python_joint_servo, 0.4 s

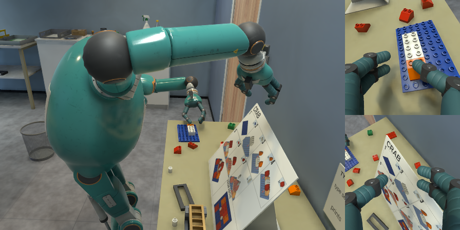R joints 76 124 -57 111 139 -56 55, 418 -397 1154, 51 43 -75, 64 -77 0, 43, tips 0 -31 146, 12 30 147, -12 30 147. L joints 36 37 -22 96 96 -80 5, 407 73 844, -17 -81 -55, -90 36 -25, 32, tips 0 23 144, 12 -26 146, -12 -27 147. Torso joints 466. Base. Camera -14 -1024 1422, 24 87 -43, 97 -26 2
right.servo_j([1.331, 2.172, -0.995, 1.946, 2.426, -0.978, 0.959])
right.gripper.move(0.043)
right.move_thumb(0.000, -0.031, 0.146)
right.move_index(0.012, 0.030, 0.147)
right.move_middle(-0.012, 0.030, 0.147)
left.servo_j([0.632, 0.649, -0.385, 1.682, 1.668, -1.401, 0.083])
left.gripper.move(0.032)
left.move_thumb(0.000, 0.023, 0.144)
left.move_index(0.012, -0.026, 0.146)
left.move_middle(-0.012, -0.027, 0.147)
torso.move(0.466)
base.move(0.000, 0.000, 0.000)

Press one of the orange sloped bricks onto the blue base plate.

right.servo_j([1.335, 2.178, -0.992, 1.947, 2.429, -0.980, 0.959])
left.servo_j([0.648, 0.652, -0.384, 1.699, 1.651, -1.399, 0.105])
left.gripper.move(0.046)
left.move_thumb(0.000, 0.037, 0.148)
